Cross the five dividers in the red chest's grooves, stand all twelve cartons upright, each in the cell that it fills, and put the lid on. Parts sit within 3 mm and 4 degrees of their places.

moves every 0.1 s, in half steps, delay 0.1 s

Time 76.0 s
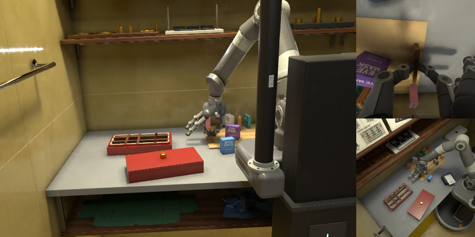C518 R534636620492598520400492496004t500485675i530616664m500513678r470616664e583499551

R492458499500510500500i500492505r500492505
R482458497499522498500i500492505r500492505
R473466496499532498500i500492505r500492505
R472478494500536500500i500492505r500492505
R472484494500538500500i500492504r500492505
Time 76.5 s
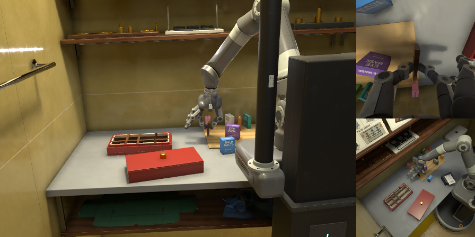C518 R530626619496598521401493514004t500485675i530604672m500513678r470605671e580495545

R471486496502538499500
R469490494502536499500
R469492494500536500500i500497501
R472494494500538500500
R471494496500538500500
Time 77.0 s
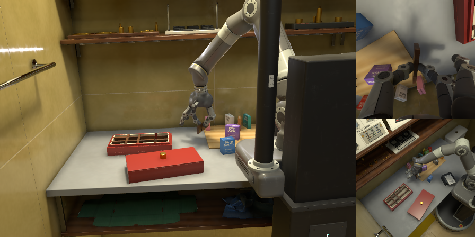C518 R522623618504598522413493548004t500485675i530596675m500513678r470598676e571496543

R469494494500536500500
R472494494500536500500
R472494494500536500500
R471494496500536500500
R471496496502538499500
